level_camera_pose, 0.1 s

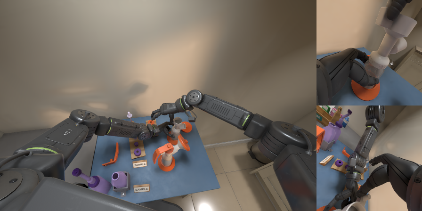R 20 524 359, -27 96 1, -96 -27 4, 81, tips 12 -8 103, 20 89 104, 6 90 106, -9 33 56, -18 33 50. L 98 664 367, 82 50 -28, -33 1 -95, 44, tips 13 -8 104, 21 -64 106, 6 -65 105, -8 -36 47, -18 -35 43. Base. Camera 726, 0 76 65, 100 0 0
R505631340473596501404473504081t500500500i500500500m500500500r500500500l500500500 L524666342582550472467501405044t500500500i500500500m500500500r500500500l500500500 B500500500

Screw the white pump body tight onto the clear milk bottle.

R505630340473596501404473503080t500503502i500492501m500494500l501500499 L524667342582550472467500405029t500459488i496527491m499515496r500501501
